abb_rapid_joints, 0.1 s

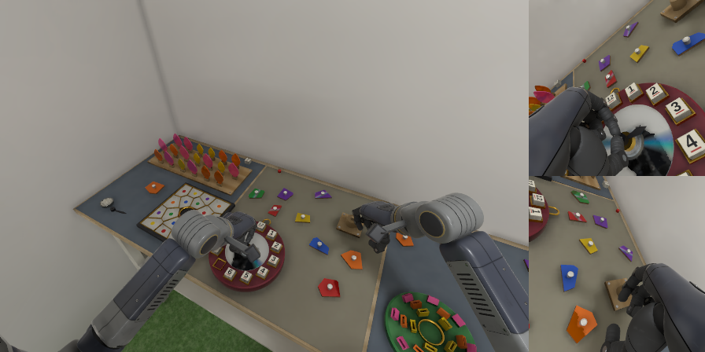R joints 53 45 -66 105 43 -81 5, 505 -200 887, 0 0 -100, 91 42 0, 18, tips 16 24 106, 17 70 108, 6 43 74, -10 40 66, -21 39 60. L joints 54 29 -77 108 21 -72 14, 484 100 830, 6 -2 -100, -94 33 -7, 0, tips 18 -38 105, 20 -52 106, 7 -44 70, -10 -40 62, -21 -39 55. Torso joints 541. Base. Camera 117 -14 1412, 74 12 -66, 14 -99 -2
T_ROB_R: MoveAbsJ [53.2,45.4,-65.7,105.0,42.9,-81.0,5.0], vmax, fine, tool0;
T_ROB_R: g_MoveTo 18.3;
T_ROB_R: Set_thumb [16.4,23.5,106.2];
T_ROB_R: Set_index [17.4,70.3,107.5];
T_ROB_R: Set_middle [6.3,43.3,73.9];
T_ROB_R: Set_ring [-9.9,40.3,65.9];
T_ROB_R: Set_little [-21.1,39.4,59.7];
T_ROB_L: MoveAbsJ [53.9,28.6,-77.1,108.2,20.9,-71.9,14.3], vmax, fine, tool0;
T_ROB_L: g_MoveTo 0.0;
T_ROB_L: Set_thumb [17.8,-38.1,105.2];
T_ROB_L: Set_index [20.0,-52.4,105.7];
T_ROB_L: Set_middle [6.6,-43.9,69.7];
T_ROB_L: Set_ring [-9.6,-40.1,61.8];
T_ROB_L: Set_little [-20.9,-39.1,55.4];
Set_torso [541.1];
Set_base [0.0,0.0,0.0];

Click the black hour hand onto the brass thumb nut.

T_ROB_R: MoveAbsJ [53.2,45.3,-65.8,105.0,42.9,-81.0,4.9], vmax, fine, tool0;
T_ROB_R: g_MoveTo 18.9;
T_ROB_R: Set_thumb [16.5,23.5,106.3];
T_ROB_R: Set_index [17.6,70.9,108.3];
T_ROB_R: Set_middle [6.3,43.9,73.3];
T_ROB_R: Set_ring [-10.0,40.3,65.8];
T_ROB_R: Set_little [-20.8,39.4,59.8];
T_ROB_L: MoveAbsJ [53.6,28.8,-76.7,108.4,21.1,-72.0,14.3], vmax, fine, tool0;
T_ROB_L: g_MoveTo 0.1;
T_ROB_L: Set_thumb [17.8,-36.1,105.2];
T_ROB_L: Set_index [20.0,-55.4,105.7];
T_ROB_L: Set_middle [6.6,-44.0,71.3];
T_ROB_L: Set_ring [-9.7,-40.2,63.4];
T_ROB_L: Set_little [-20.6,-39.1,57.2];
Set_base [-0.1,0.0,0.0];
